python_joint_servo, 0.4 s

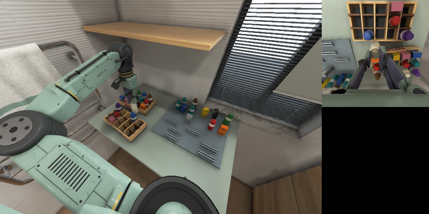R joints -85 104 76 95 -106 -102 8, 636 294 164, 0 -1 -100, 36 93 -1, 20. Torso joints 552. Base. Camera 235 22 546, 70 19 -69, 26 -96 0
arm.servo_j([-1.490, 1.815, 1.329, 1.665, -1.848, -1.780, 0.135])
arm.gripper.move(0.020)
torso.move(0.552)
base.move(0.000, 0.000, 0.000)

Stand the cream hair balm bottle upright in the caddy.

arm.servo_j([-1.535, 1.804, 1.346, 1.532, -1.800, -1.798, 0.318])
arm.gripper.move(0.013)
